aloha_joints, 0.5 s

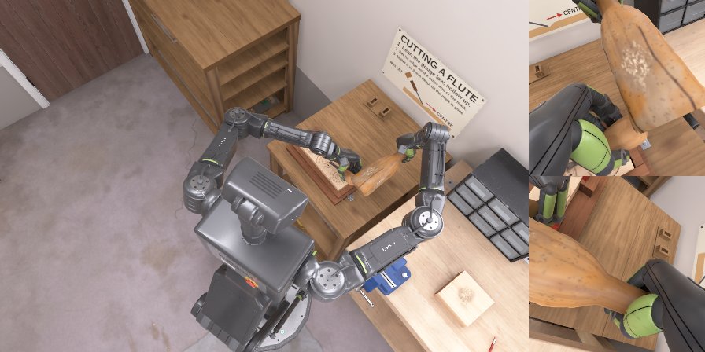R joints 90 28 -84 52 95 -80 -38, 618 -221 1036, -14 -32 -94, 46 82 -35, 0, tips 14 45 120, 21 43 123, 4 41 122, -12 47 122, -27 48 109. L joints 74 21 -84 97 60 -55 65, 476 -91 982, -24 -36 -90, -91 40 8, 32, tips 9 -19 124, 21 -66 125, 4 -67 125, -13 -65 122, -27 -63 109. Torso joints 479. Base. Camera -173 -203 2278, 33 26 -91, 59 -81 -2
[1.297, 0.363, -1.467, 1.693, 1.048, -0.951, 1.143, 0.33, 0.009, -0.019, 0.124, 0.021, -0.066, 0.125, 0.004, -0.067, 0.125, -0.013, -0.065, 0.122, -0.027, -0.063, 0.109, 1.569, 0.494, -1.472, 0.914, 1.659, -1.389, -0.668, 0.00, 0.014, 0.045, 0.120, 0.021, 0.043, 0.123, 0.004, 0.041, 0.122, -0.012, 0.047, 0.122, -0.027, 0.048, 0.109, 0.479, 0.000, 0.000, 0.000]

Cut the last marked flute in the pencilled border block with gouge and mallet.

[1.297, 0.356, -1.464, 1.691, 1.051, -0.945, 1.145, 0.18, 0.020, -0.059, 0.111, 0.020, -0.046, 0.117, 0.005, -0.058, 0.122, -0.012, -0.057, 0.120, -0.027, -0.063, 0.109, 1.686, 0.537, -1.487, 0.737, 1.760, -1.685, -1.023, 0.00, 0.026, 0.081, 0.098, 0.017, 0.013, 0.101, 0.006, 0.033, 0.117, -0.012, 0.047, 0.122, -0.027, 0.047, 0.108, 0.479, 0.000, 0.000, -0.001]
